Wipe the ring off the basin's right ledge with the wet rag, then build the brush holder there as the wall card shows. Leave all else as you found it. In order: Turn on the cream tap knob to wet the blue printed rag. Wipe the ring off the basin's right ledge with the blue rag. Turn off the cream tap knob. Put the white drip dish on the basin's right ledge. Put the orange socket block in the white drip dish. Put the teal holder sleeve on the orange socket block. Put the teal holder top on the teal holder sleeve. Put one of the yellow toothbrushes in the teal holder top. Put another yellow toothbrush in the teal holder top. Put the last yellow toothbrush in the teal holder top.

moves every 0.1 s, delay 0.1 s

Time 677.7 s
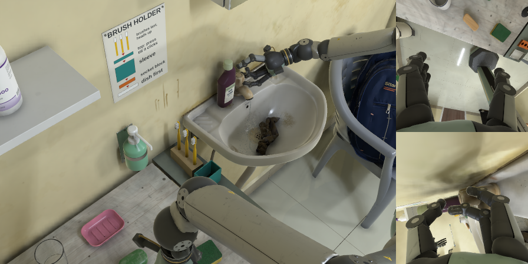C548 R540766554408533480532595506008t500458645i523517645m500484621r477523645e657699524 L489726344500600500551499586126t500576645i523426647m500426647r477426647e544628298

R489496494500508503500r500499502
R489496494500509503500r500495502
R489496494500509502500r500493502
R489496494501509502500r500493502e500500500
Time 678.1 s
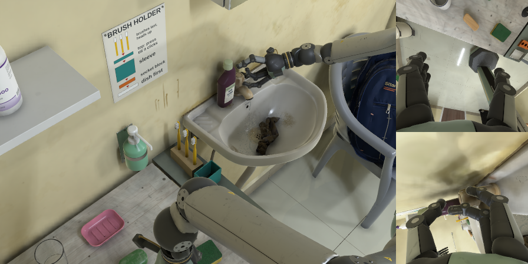C548 R540766554406533491532595503008t500458645i523517646m500484621r477524644e660698524 L489726343500600501551499586126t500576645i523426647m500426647r477426647e544628298

R488496495501509503500e497500500
R488496495500509503500
R488496496500509503500
R488496496501510503500
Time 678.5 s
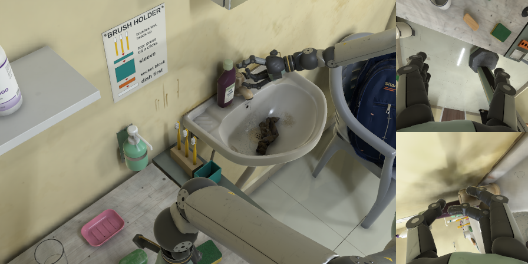C548 R540766553406533501533594499008t500458645i523517646m500484621r477523645e663696524 L489726343500600501551499586126t500576645i523426647m500426647r477426647e543628298

R488496497501510503500r500501502
R487497498501509503500r500501502
R487497499500509503500r500500502
R488497499500508503500r500499502
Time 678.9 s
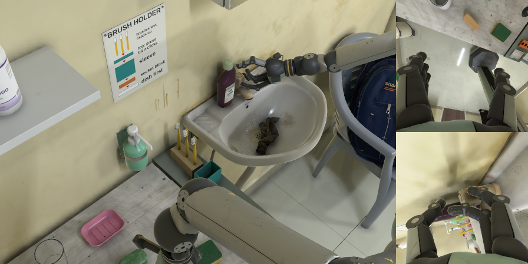C548 R540766552407533513533594495008t500458645i523519646m500484621r477522645e665696524 L489726343500600501551499586126t500576645i523426647m500426647r477426647e543628298

R488498500501506503500r500498502
Rr500497502
hold
hold
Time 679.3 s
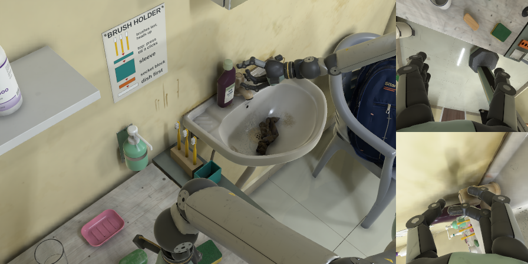C548 R540766552408533519533594493008t500458645i523519646m500484621r477521645e665696524 L489726343500600501551499586126t500576645i523426647m500426647r477426647e543628298

hold
hold
hold
hold
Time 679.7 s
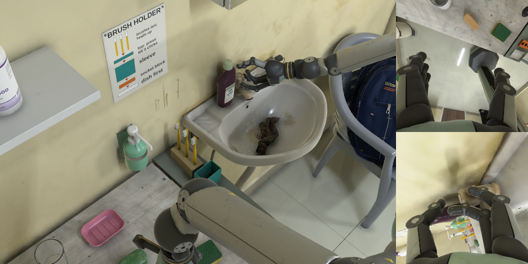C548 R540766552408533519533594493008t500458645i523519646m500484621r477521646e665696524 L489726343500600501551499586126t500576645i523426647m500426647r477426647e543628298

hold
hold
hold
hold
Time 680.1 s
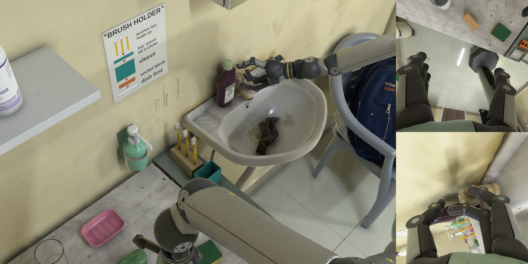C548 R540766552408533519533594493008t500458645i523519646m500484621r477521646e665696524 L489726343500600501551499586126t500576645i523426647m500426647r477426647e543628298

hold
hold
hold
hold
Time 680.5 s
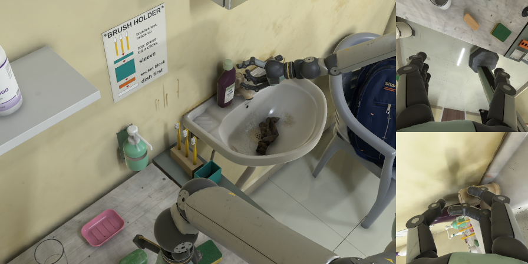C548 R540766552408533519533594493008t500458645i523519646m500484621r477521646e665696524 L489726343500600501551499586126t500576645i523426647m500426647r477426647e543628298

hold
hold
hold
hold
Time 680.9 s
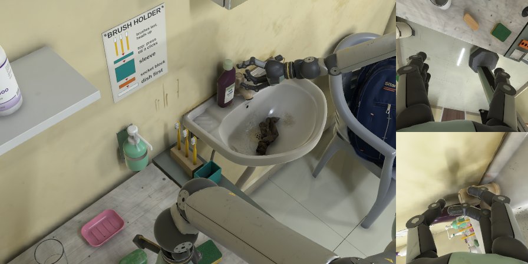C548 R540766552408533519533594493008t500458645i523519646m500484621r477521646e665696524 L489726343500600501551499586126t500576645i523426647m500426647r477426647e543628298

hold
hold
hold
hold
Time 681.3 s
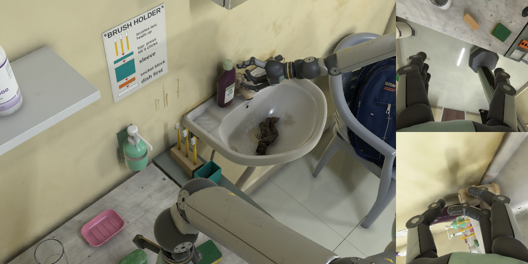C548 R540766552408533519533594493008t500458645i523519646m500484621r477521646e665696524 L489726343500600501551499586126t500576645i523426647m500426647r477426647e543628298

hold
hold
hold
hold
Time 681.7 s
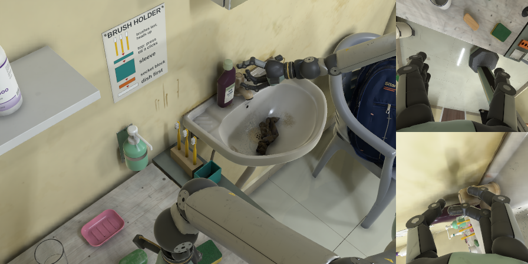C548 R540766552408533519533594493008t500458645i523519646m500484621r477520646e665696524 L489726343500600501551499586126t500576645i523426647m500426647r477426647e543628298

hold
hold
hold
hold
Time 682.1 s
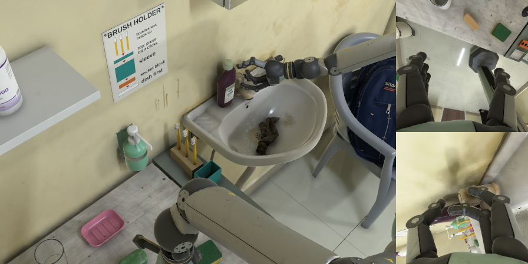C548 R540766552408533519533594493008t500458645i523519646m500484621r477520646e665696524 L489726343500600501551499586126t500576645i523426647m500426647r477426647e543628298

hold
hold
hold
hold
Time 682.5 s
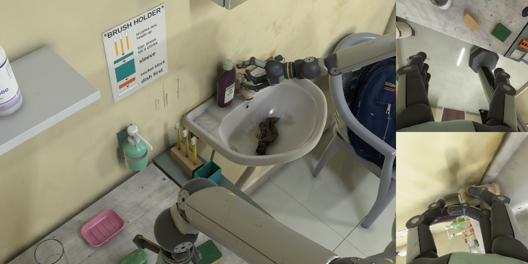C548 R540766552408533519533594493008t500458645i523519646m500484621r477520646e665696524 L489726343500600501551499586126t500576645i523426647m500426647r477426647e543628298

hold
hold
hold
hold
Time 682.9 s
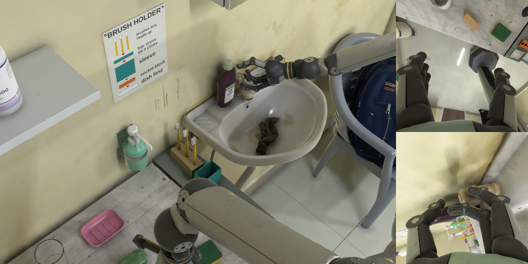C548 R540766552408533519533594493008t500458645i523519646m500484621r477520646e665696524 L489726343500600501551499586126t500576645i523426647m500426647r477426647e543628298

hold
hold
hold
hold
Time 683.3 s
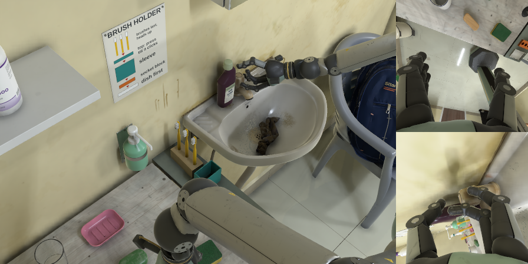C548 R540766552408533519533594493008t500458645i523519646m500484621r477521646e665696524 L489726343500600501551499586126t500576645i523426647m500426647r477426647e543628298

hold
hold
hold
hold
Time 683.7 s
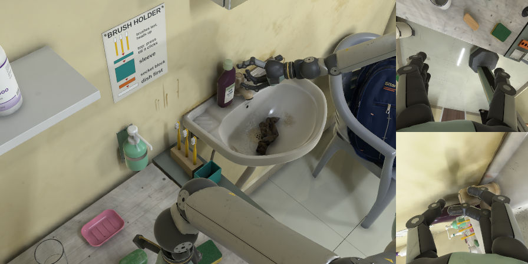C548 R540766552408533519533594493008t500458645i523519646m500484621r477521646e665696524 L489726343500600501551499586126t500576645i523426647m500426647r477426647e543628298

hold
hold
hold
hold
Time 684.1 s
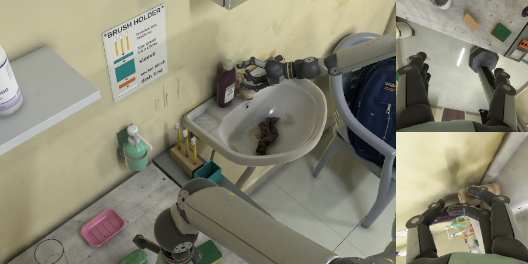C548 R540766552408533519533594493008t500458645i523519646m500484621r477521646e665696524 L489726343500600501551499586126t500576645i523426647m500426647r477426647e543628298

hold
hold
hold
hold
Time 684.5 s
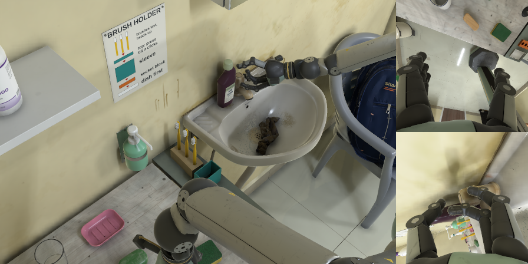C548 R540766552408533519533594493008t500458645i523519646m500484621r477520646e665696524 L489726343500600501551499586126t500576645i523426647m500426647r477426647e543628298

hold
hold
hold
hold
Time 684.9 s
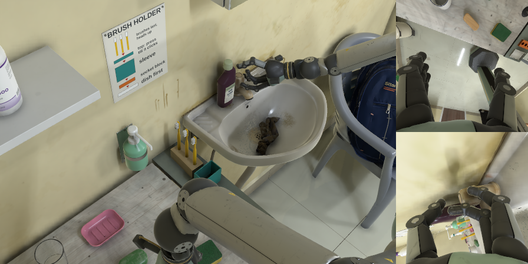C548 R540766552408533519533594493008t500458645i523519646m500484621r477520646e665696524 L489726343500600501551499586126t500576645i523426647m500426647r477426647e543628298

hold
hold
hold
hold
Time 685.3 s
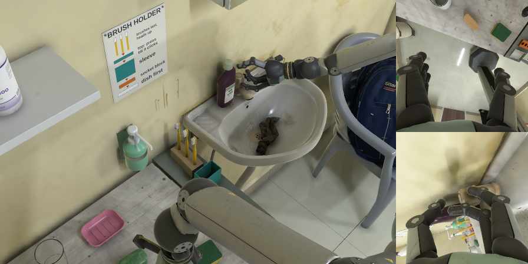C548 R540766552408533519533594493008t500458645i523519646m500484621r477520646e665696524 L489726343500600501551499586126t500576645i523426647m500426647r477426647e543628298

hold
hold
hold
hold
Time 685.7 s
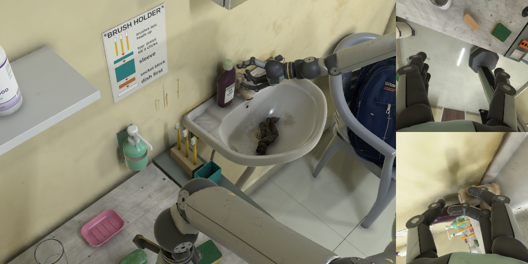C548 R540766552408533519533594493008t500458645i523519646m500484621r477520646e665696524 L489726343500600501551499586126t500576645i523426647m500426647r477426647e543628298

hold
hold
hold
hold
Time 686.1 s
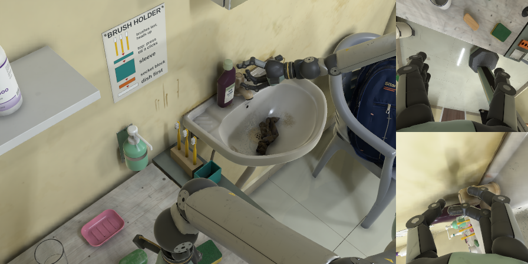C548 R540766552408533519533594493008t500458645i523519646m500484621r477520646e665696524 L489726343500600501551499586126t500576645i523426647m500426647r477426647e543628298

hold
hold
hold
hold
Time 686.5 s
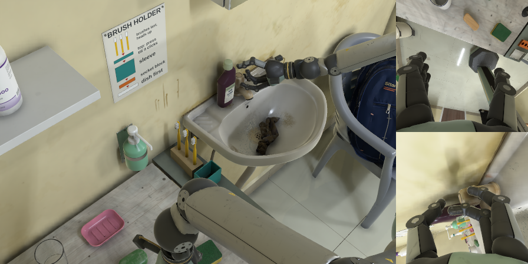C548 R540766552408533519533594493008t500458645i523519646m500484621r477520646e665696524 L489726343500600501551499586126t500576645i523426647m500426647r477426647e543628298

hold
hold
hold
hold
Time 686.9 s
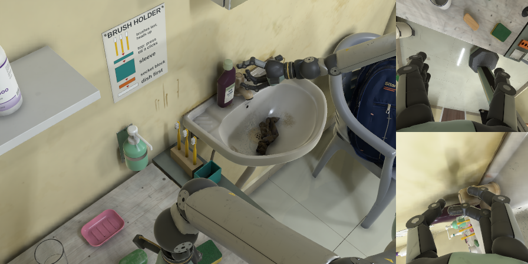C548 R540766552408533519533594493008t500458645i523519646m500484621r477520646e665696524 L489726343500600501551499586126t500576645i523426647m500426647r477426647e543628298

hold
hold
hold
hold
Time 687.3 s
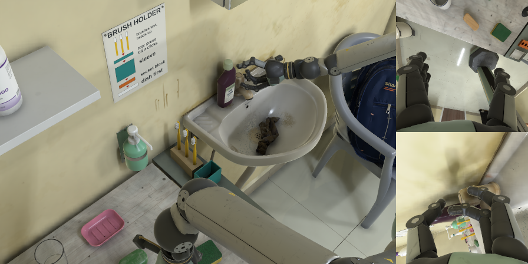C548 R540766552408533519533594493008t500458645i523519646m500484621r477520646e665696524 L489726343500600501551499586126t500576645i523426647m500426647r477426647e543628298

hold
hold
hold
hold
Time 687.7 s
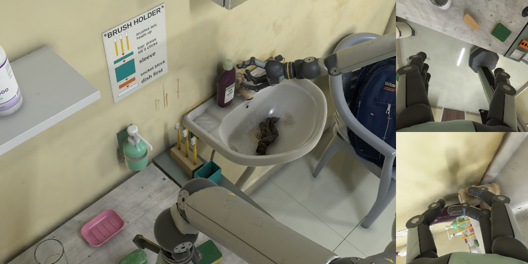C548 R540766552408533519533594493008t500458645i523519646m500484621r477520646e665696524 L489726343500600501551499586126t500576645i523426647m500426647r477426647e543628298

hold
hold
hold
hold
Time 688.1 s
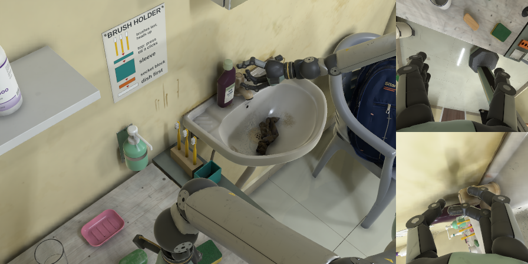C548 R540766552408533519533594493008t500458645i523519646m500484621r477520646e665696524 L489726343500600501551499586126t500576645i523426647m500426647r477426647e543628298

hold
hold
hold
hold
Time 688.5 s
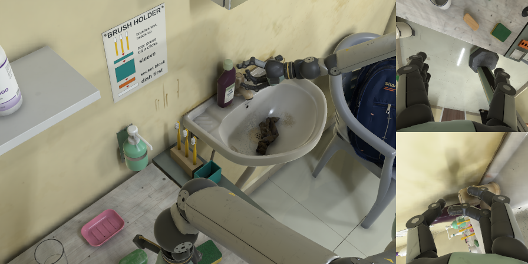C548 R540766552408533519533594493008t500458645i523519646m500484621r477520646e665696524 L489726343500600501551499586126t500576645i523426647m500426647r477426647e543628298

hold
hold
hold
hold
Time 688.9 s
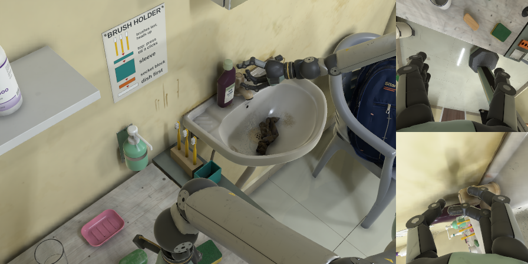C548 R540766552408533519533594493008t500458645i523519646m500484621r477520646e665696524 L489726343500600501551499586126t500576645i523426647m500426647r477426647e543628298

hold
hold
hold
hold
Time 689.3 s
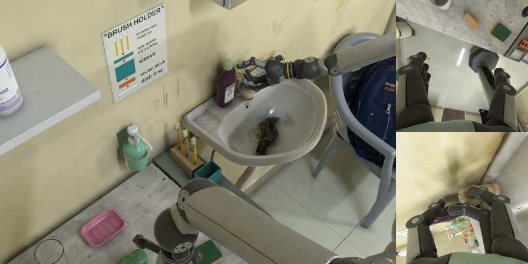C548 R540766552408533519533594493008t500458645i523519646m500484621r477520646e665696524 L489726343500600501551499586126t500576645i523426647m500426647r477426647e543628298

hold
hold
hold
hold
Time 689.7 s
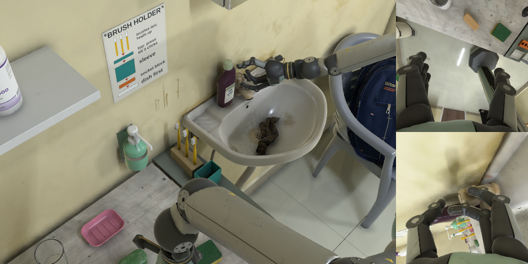C548 R540766552408533519533594493008t500458645i523519646m500484621r477520646e665696524 L489726343500600501551499586126t500576645i523426647m500426647r477426647e543628298

hold
hold
hold
hold
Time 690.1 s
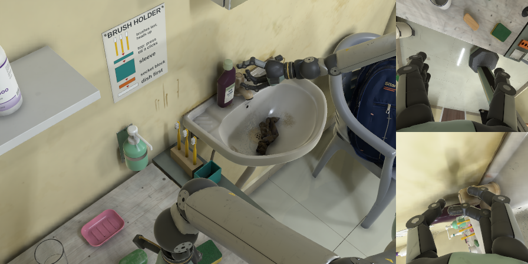C548 R540766552408533519533594493008t500458645i523519646m500484621r477520646e665696524 L489726343500600501551499586126t500576645i523426647m500426647r477426647e543628298

hold
hold
hold
hold
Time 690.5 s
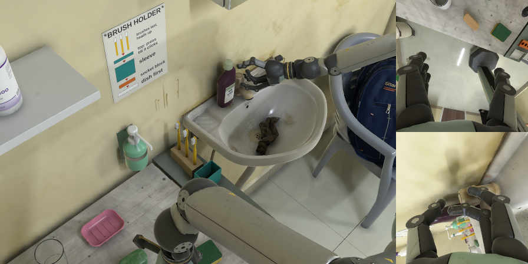C548 R540766552408533519533594493008t500458645i523519646m500484621r477520646e665696524 L489726343500600501551499586126t500576645i523426647m500426647r477426647e543628298

hold
hold
hold
hold
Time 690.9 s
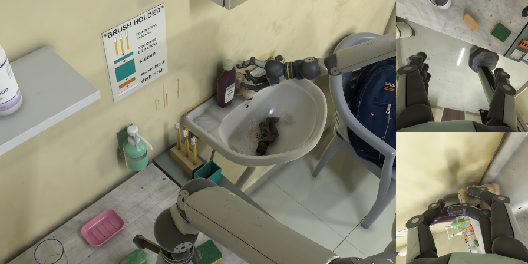C548 R540766552408533519533594493008t500458645i523519646m500484621r477520646e665696524 L489726343500600501551499586126t500576645i523426647m500426647r477426647e543628298

R487497502
R486497502
R485497502501504503500
R485497502501506503500
